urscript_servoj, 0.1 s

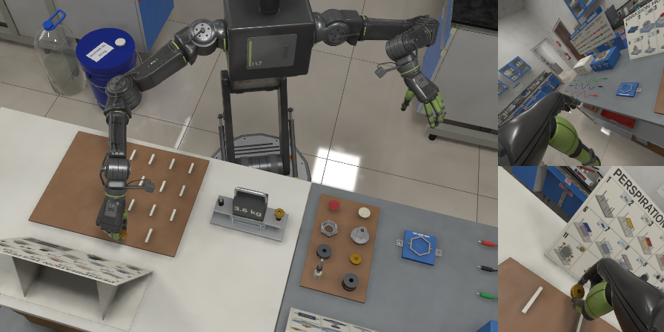R joints 66 61 -62 65 62 -57 26, 595 -529 75, 0 0 -100, 93 -36 0, 12, tips 16 28 124, 15 65 126, 7 45 63, -10 43 56, -22 42 51. L joints 12 84 16 134 55 -96 63, 400 419 270, 22 13 -97, -83 -49 -26, 96, tips 15 12 123, 21 -106 124, 4 -106 125, -13 -107 122, -28 -104 102. Torso joints 424. Base. Camera 1348 -259 1510, -55 9 -83, 13 99 2
servoj([1.1475, 1.0686, -1.0826, 1.1300, 1.0742, -0.9902, 0.4522]) # right
rq_move(223) # right
set_thumb([0.016, 0.028, 0.124]) # right
set_index([0.015, 0.065, 0.126]) # right
set_middle([0.007, 0.045, 0.063]) # right
set_ring([-0.010, 0.043, 0.056]) # right
set_little([-0.022, 0.042, 0.051]) # right
servoj([0.2105, 1.4576, 0.2776, 2.3309, 0.9575, -1.6697, 1.1015]) # left
rq_move(0) # left
set_thumb([0.015, 0.012, 0.123]) # left
set_index([0.021, -0.106, 0.124]) # left
set_middle([0.004, -0.106, 0.125]) # left
set_ring([-0.013, -0.107, 0.122]) # left
set_little([-0.028, -0.104, 0.102]) # left
set_torso([0.424])
set_base([0.000, 0.000, 0.0000])

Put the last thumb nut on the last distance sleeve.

servoj([1.1441, 1.1090, -1.0754, 1.3361, 1.0357, -1.0682, 0.5614]) # right
rq_move(254) # right
set_thumb([0.020, 0.066, 0.106]) # right
set_index([0.023, 0.024, 0.104]) # right
set_little([-0.021, 0.041, 0.052]) # right
servoj([0.2100, 1.4554, 0.2793, 2.3312, 0.9567, -1.6710, 1.1001]) # left
set_base([0.000, 0.000, 0.0006])
